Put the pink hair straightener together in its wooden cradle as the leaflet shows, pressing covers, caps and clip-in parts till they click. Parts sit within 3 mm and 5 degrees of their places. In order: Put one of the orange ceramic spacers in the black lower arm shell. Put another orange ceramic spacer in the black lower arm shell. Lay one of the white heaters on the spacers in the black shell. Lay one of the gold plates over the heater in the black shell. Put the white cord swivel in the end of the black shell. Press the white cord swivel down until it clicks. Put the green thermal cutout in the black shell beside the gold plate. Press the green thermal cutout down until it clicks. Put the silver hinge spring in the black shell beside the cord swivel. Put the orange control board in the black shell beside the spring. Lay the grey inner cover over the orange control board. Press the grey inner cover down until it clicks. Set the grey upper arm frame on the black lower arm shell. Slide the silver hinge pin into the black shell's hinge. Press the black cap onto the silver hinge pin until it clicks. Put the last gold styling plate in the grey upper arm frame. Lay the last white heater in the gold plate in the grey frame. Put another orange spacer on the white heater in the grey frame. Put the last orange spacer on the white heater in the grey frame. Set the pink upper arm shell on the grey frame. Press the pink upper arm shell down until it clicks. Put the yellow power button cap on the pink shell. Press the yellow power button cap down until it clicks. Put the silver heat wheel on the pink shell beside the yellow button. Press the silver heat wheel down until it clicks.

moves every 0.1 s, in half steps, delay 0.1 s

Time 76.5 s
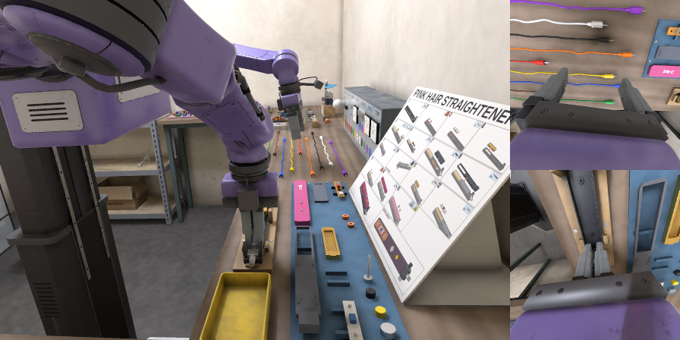C519 R495582384500600500599500489009e475489312 L532561510515599496476500403094e453489554

R502466496 L507504472504542502500
R505430484 L512506461504546502500
R512414457 L514508447506548502500e549496484
R519418427 L519510437506548504460e561500477
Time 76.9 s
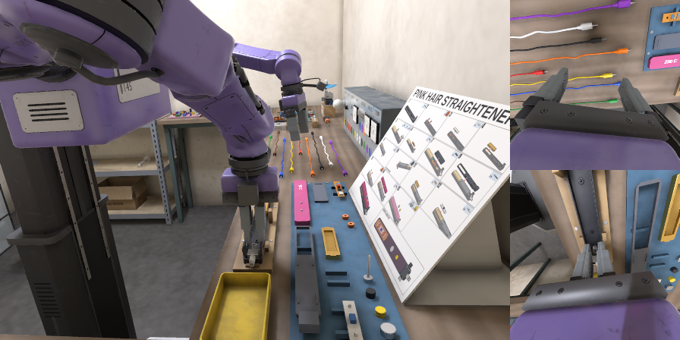C519 R495578383500600500599500489014e474487311 L533562507513599495458501409094e457488553

R529432401 L522512425506548504460
R533444387 L526514415504548504460
R536456382 L528516409504548502466
R538464378 L528516405504548502500
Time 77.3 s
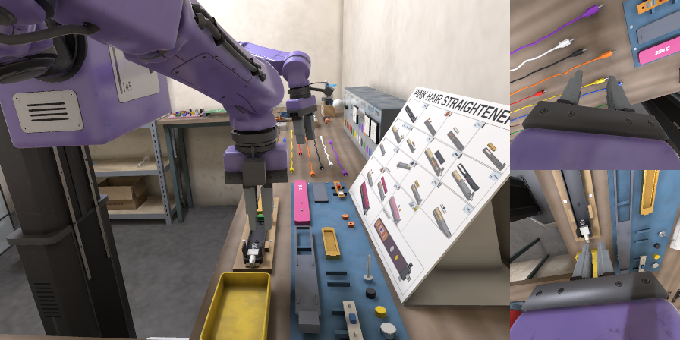C519 R499566370500600500599500489014e462480301 L537564495509599495435503424046e467488548

R538470376 L528518405504548502500
R538476376 L531520403504548502500
R536484380 L531522403504548502500
R533492387 L528522405504548502500
